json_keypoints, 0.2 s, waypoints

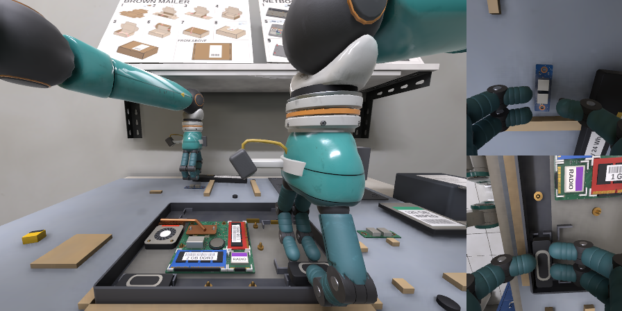R 338 -80 833, 1 0 -100, 100 -1 1, 12, tips 0 -16 130, 12 13 131, -12 13 131. L 667 121 838, 0 0 -100, 100 -7 0, 22, tips 0 20 130, 12 -19 131, -12 -19 131. Base. Head 0 8. Camera 189 0 978, 99 0 -14, 0 -100 0
{"right": {"points": [337.0, -80.1, 953.0, 322.2, -80.1, 832.9, 354.2, -80.3, 833.2], "thumb": [0.0, -16.4, 129.6], "index": [11.5, 12.6, 130.8], "middle": [-11.5, 12.8, 130.7]}, "left": {"points": [666.4, 121.4, 958.0, 687.6, 119.4, 838.0, 645.7, 122.5, 837.9], "thumb": [0.0, 20.1, 129.6], "index": [11.5, -19.1, 130.8], "middle": [-11.5, -18.9, 130.7]}, "base": [0.0, 0.0, 0.000], "head": [-0.002, 0.138]}

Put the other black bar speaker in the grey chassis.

{"right": {"points": [337.6, -80.5, 953.1, 328.5, -80.4, 833.0, 348.5, -80.7, 833.2], "thumb": [0.0, -12.5, 127.5], "index": [11.5, 10.1, 129.4], "middle": [-11.5, 10.4, 129.3]}, "left": {"points": [666.2, 121.5, 957.9, 687.6, 119.5, 837.9, 645.3, 122.5, 837.8], "thumb": [0.0, 20.6, 129.7], "index": [11.5, -19.4, 130.9], "middle": [-11.5, -18.6, 130.9]}}
